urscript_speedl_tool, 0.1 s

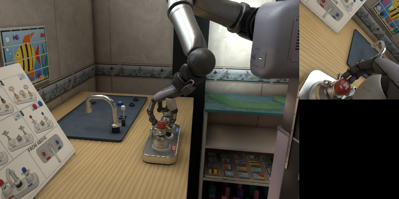R 38 288 727, 0 100 0, -88 0 47, 36, tips 13 15 104, 20 63 105, 5 64 105, -8 34 55. Base. Camera 396, 0 29 96, 100 -1 0

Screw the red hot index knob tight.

speedl(in_tool([-0.009, 0.004, -0.004, -0.03, -0.03, -2.12]), a=5)
rq_move(141)
set_thumb([0.000, 0.000, 0.000])
set_index([0.000, 0.000, 0.000])
set_middle([0.000, 0.000, 0.000])
set_ring([0.000, 0.000, 0.000])
set_base([0.000, 0.000, 0.00])
